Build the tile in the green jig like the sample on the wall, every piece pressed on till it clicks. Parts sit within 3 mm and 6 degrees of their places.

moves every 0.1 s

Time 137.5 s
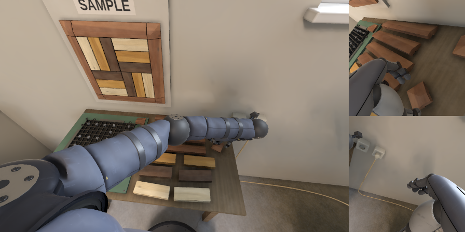C547 R615566267500600500542500591096t515488623i521606624m504606625r487607622l472604602e626550174 L556649345503600499583497445056t515489625i524417626m506418626r490460566l478461559e500584315 E524547

L499515500
L500518500499500500500
L500516500
L500513500
L499510500
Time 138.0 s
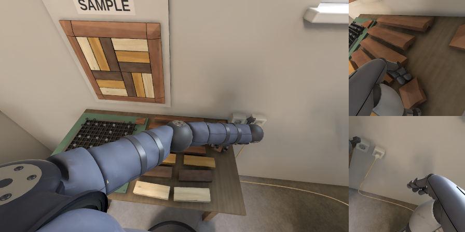C547 R615566267500600500542500591096t515488623i521606624m504606625r487607622l472604602e626550174 L556658345502600498583497445056t515489625i524417626m506418625r490460566l478461559e502587311 E524547

L500505500
hold
hold
Lt500496500i500504500m500504500
L500503500t500488500i500512500m500512500
hold
